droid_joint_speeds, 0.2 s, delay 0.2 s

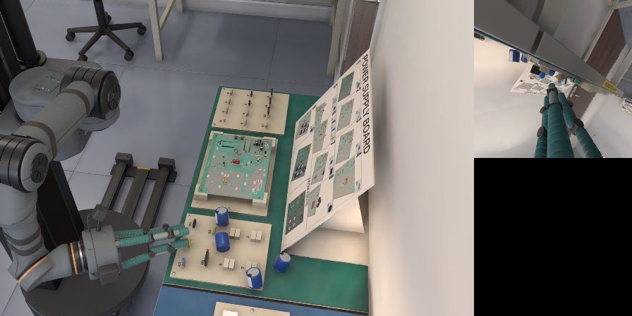R joints 18 76 69 103 23 106 -95, 443 -254 859, 87 48 -12, -27 27 -92, 22. Torso joints 670. Base. Camera 655 -861 1775, -10 67 -73, 99 15 0

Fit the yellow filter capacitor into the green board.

[0.03, -0.02, 0.17, -0.12, -0.05, 0.14, -0.65, 0.83, 0.000, 0.000, 0.000, 0.00]
